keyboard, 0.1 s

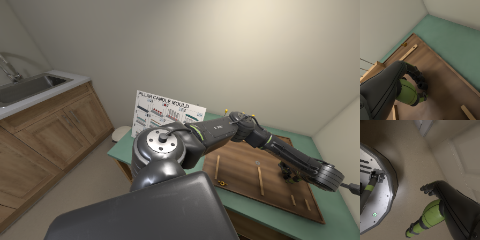R 194 989 -372, -74 67 1, 67 74 -8, 96, tips 15 -12 123, 21 106 124, 4 106 125, -13 107 122, -28 104 102. L 507 579 244, 0 100 -1, -45 -1 -90, 26, tips 15 -26 125, 24 -66 126, 6 -68 125, -10 -40 66, -21 -39 60. Base. Head 73 42. Camera 1426, 0 67 74, 100 0 0

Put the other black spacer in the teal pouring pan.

L> x10 thumb 0 -2 0 index 0 2 0 middle 0 2 0
